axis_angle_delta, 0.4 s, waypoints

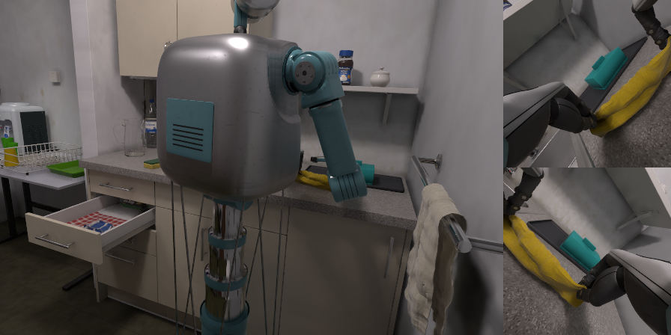R 502 -170 369, 37 0 -93, 92 11 36, 0, tips 14 34 125, 21 48 125, 3 48 126. L 501 34 370, 36 -1 -93, -93 10 -36, 0, tips 14 -41 125, 21 -46 124, 4 -49 126. Base. Camera -690 -610 706, 77 59 -25, 61 -79 5

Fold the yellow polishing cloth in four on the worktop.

right position: -2.9 0.0 -1.8; rotation: 0.18 -0.98 0.01 1.4; thumb: 0.4 2.4 -0.9; index: -0.1 -1.3 -0.6; middle: 0.2 -0.9 -0.5
left position: -2.8 0.1 -1.7; rotation: -0.11 -0.99 0.03 1.3; thumb: 0.4 -2.3 -1.0; index: -0.2 1.3 -0.6; middle: 0.1 0.8 -0.4
base: 0.0 0.0 0.0
